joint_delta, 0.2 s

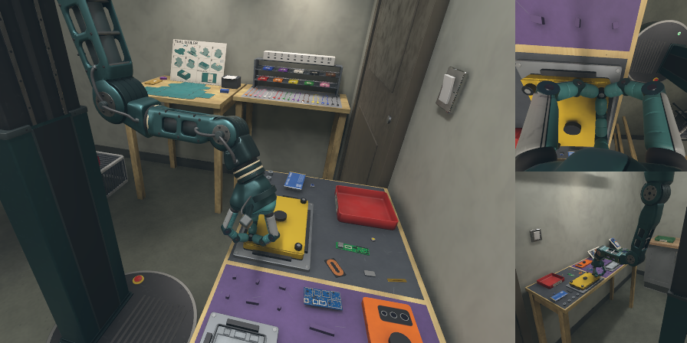R joints 8 7 85 -13 -54 -159, 480 -74 872, 0 0 -100, -91 41 0, 12, tips 0 -14 136, 13 7 137, -13 7 137. Torso joints 829. Base. Camera 585 -542 1305, -18 86 -48, 97 24 6

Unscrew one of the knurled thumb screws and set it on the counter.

R480509490414463644502t500498500i501501500m499501500 B500500500
